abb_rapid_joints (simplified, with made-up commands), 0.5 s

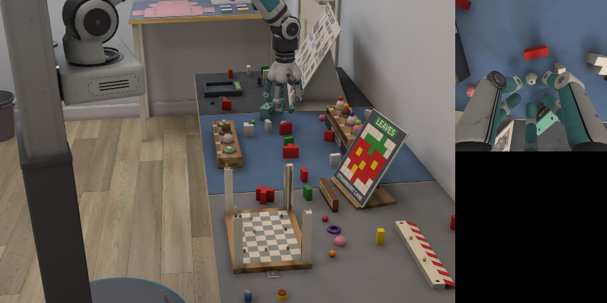R joints -8 50 92 0 38 -106, 630 82 67, 0 0 -100, -41 91 0, 35, tips 0 -25 147, 24 -8 147, 15 21 146, -15 21 147, -24 -8 146. Torso joints 751. Base. Camera -121 -1567 756, 29 86 -42, 94 -33 -3
MoveAbsJ [-8.1,49.9,92.3,0.1,37.6,-106.0], v10, fine, tool0;
g_MoveTo 34.9;
Set_thumb [0.0,-25.2,146.5];
Set_index [24.4,-8.4,146.7];
Set_middle [15.0,20.7,146.4];
Set_ring [-15.2,20.6,146.7];
Set_little [-24.2,-7.5,146.4];
Set_torso [751.1];
Set_base [0.0,0.0,0.0];

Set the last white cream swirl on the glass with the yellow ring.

MoveAbsJ [-8.1,53.3,90.9,0.0,35.8,-105.9], v40, fine, tool0;
g_MoveTo 35.2;
Set_thumb [0.0,-25.3,146.5];
Set_index [24.9,-8.4,146.4];
Set_middle [14.9,20.6,146.5];
Set_ring [-15.2,20.6,146.4];
Set_little [-24.2,-7.4,146.3];
Set_base [0.0,-0.1,0.0];
